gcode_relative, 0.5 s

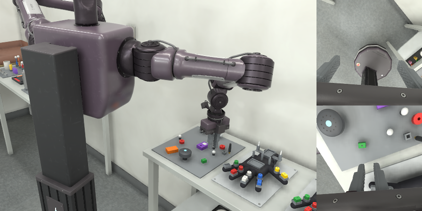R 352 -353 97, 0 0 -100, 85 -53 0, 16. L 424 286 315, 0 0 -100, 39 -92 0, 110. Base. Camera -679 -684 747, 79 45 -41, 50 -87 1

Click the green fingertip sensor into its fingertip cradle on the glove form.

T1 G91 G1 X2.1 Y30.1 Z-46.2 A0.0 B0.0 C0.0 S31.0
T2 G91 G1 X0.0 Y0.4 Z-0.1
